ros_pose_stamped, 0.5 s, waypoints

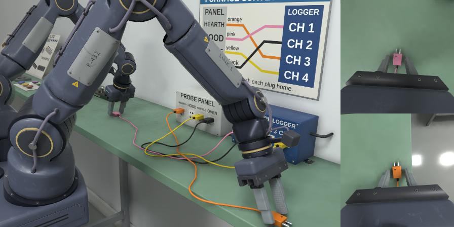R 384 -545 20, 1 -41 -91, -100 -4 0, 42. L 516 281 21, 0 41 -91, 100 -1 0, 42. Base. Camera -158 -859 406, 62 73 -29, 76 -65 0
right_pose: {position: {x: 0.3842, y: -0.5452, z: 0.0200}, orientation: {x: 0.706, y: -0.677, z: 0.149, w: 0.147}}
right_gripper: {position: 0.0417}
left_pose: {position: {x: 0.5162, y: 0.2813, z: 0.0207}, orientation: {x: -0.695, y: -0.688, z: -0.147, w: 0.147}}
left_gripper: {position: 0.0417}
base: {forward: 0.0000, left: 0.0000, turn_left: 0.000}

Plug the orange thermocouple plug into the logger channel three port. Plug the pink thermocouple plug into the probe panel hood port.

right_pose: {position: {x: 0.3843, y: -0.5458, z: 0.0196}, orientation: {x: 0.706, y: -0.677, z: 0.149, w: 0.147}}
right_gripper: {position: 0.0017}
left_pose: {position: {x: 0.5167, y: 0.2818, z: 0.0206}, orientation: {x: -0.696, y: -0.687, z: -0.148, w: 0.147}}
left_gripper: {position: 0.0017}
